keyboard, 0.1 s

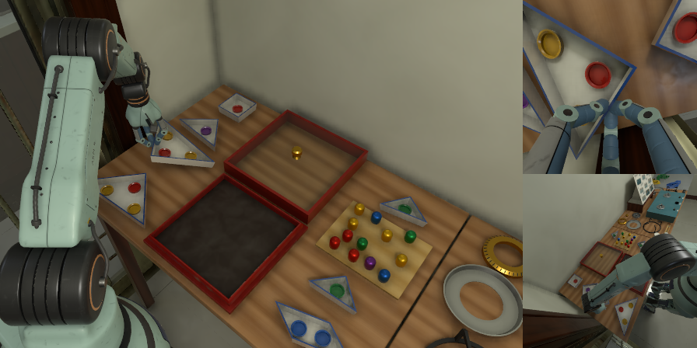R -325 861 895, 5 100 1, -100 5 1, 0, tips 0 -9 146, 4 4 146, -5 5 145. Base. Camera 920, -1 75 66, 100 1 0

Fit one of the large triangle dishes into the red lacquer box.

> d7 r9 s11 i1 e6 z34
